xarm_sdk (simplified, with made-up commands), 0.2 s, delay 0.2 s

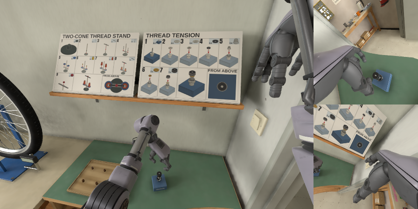R 592 -59 611, 0 0 -100, 100 0 0, 96, tips 15 -12 123, 26 105 124, 5 106 125, -16 106 122, -40 102 103. L 657 218 141, 0 0 -100, 11 99 0, 31, tips 15 -14 110, 24 -78 111, 5 -43 74, -11 -40 66, -27 -37 59. Base. Head 25 25. Camera 243 40 688, 82 39 -43, 43 -90 0
right.set_servo_cartesian([592.1, -58.7, 610.9, 180.0, 0.0, 90.0])
right.set_gripper_position(850)
right.move_thumb(15.0, -12.1, 123.1)
right.move_index(25.9, 105.4, 124.4)
right.move_middle(5.0, 106.3, 125.3)
right.move_ring(-16.1, 106.2, 121.7)
right.move_little(-39.7, 102.0, 103.2)
left.set_servo_cartesian([657.5, 217.8, 141.4, -179.9, -0.1, 173.9])
left.set_gripper_position(277)
left.move_thumb(15.4, -14.5, 109.7)
left.move_index(23.7, -78.4, 111.4)
left.move_middle(5.0, -43.2, 73.9)
left.move_ring(-11.3, -40.2, 65.9)
left.move_little(-27.0, -37.3, 59.2)
base.move(0.0, 0.0, 0.0)
head.move(25.4, 25.2)

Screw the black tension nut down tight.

finish()
